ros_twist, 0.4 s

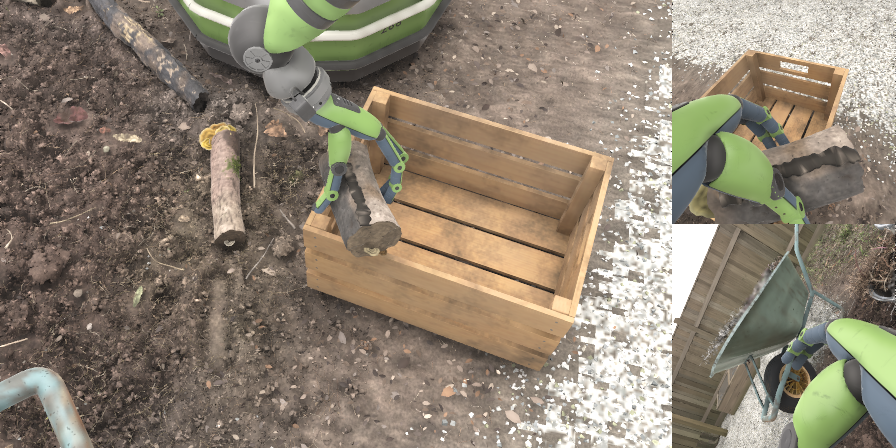R 691 19 530, -20 98 1, 97 20 -13, 118, tips 15 -28 141, 23 110 144, 6 110 144. L 332 667 296, 24 36 -90, 96 -25 16, 82, tips 15 3 144, 24 -94 144, 6 -95 143. Camera 626 1106 1096, -27 -44 -85, -85 53 0

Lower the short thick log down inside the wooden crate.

right_twist: {linear: {x: 0.000, y: 0.000, z: 0.000}, angular: {x: 0.00, y: 0.00, z: 0.00}}
right_gripper: {position: 0.118}
right_thumb: {thumb_x: 0.000, thumb_y: 0.000, thumb_z: 0.000}
right_index: {index_x: 0.000, index_y: 0.000, index_z: 0.000}
right_middle: {middle_x: 0.000, middle_y: 0.000, middle_z: 0.000}
left_twist: {linear: {x: -0.254, y: 0.089, z: -0.012}, angular: {x: 0.05, y: 0.09, z: 0.23}}
left_gripper: {position: 0.067}
left_thumb: {thumb_x: 0.000, thumb_y: 0.000, thumb_z: 0.000}
left_index: {index_x: 0.000, index_y: 0.000, index_z: 0.000}
left_middle: {middle_x: 0.000, middle_y: 0.000, middle_z: 0.000}
